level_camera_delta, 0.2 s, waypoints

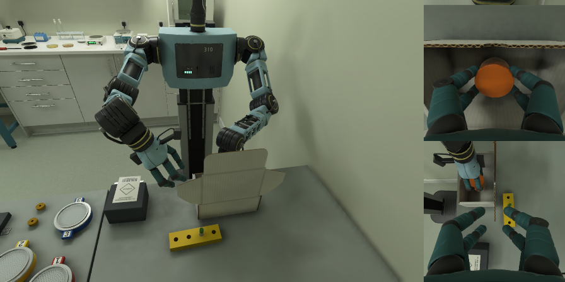R -83 435 417, 49 87 10, 19 0 -98, 29, tips 19 -23 131, 19 23 131, -19 23 131, -19 -23 131. L 67 615 524, -2 100 -1, 98 2 19, 47, tips 19 31 130, 19 -32 131, -19 -32 131, -19 32 131. Base. Camera 1469, 2 60 80, 100 -4 0

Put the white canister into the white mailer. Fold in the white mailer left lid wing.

R500500500500500500501t500500500i500500500m500500500r500500500 L501499500500500499503t500503500i500498500m500498500r500503500 B500500500
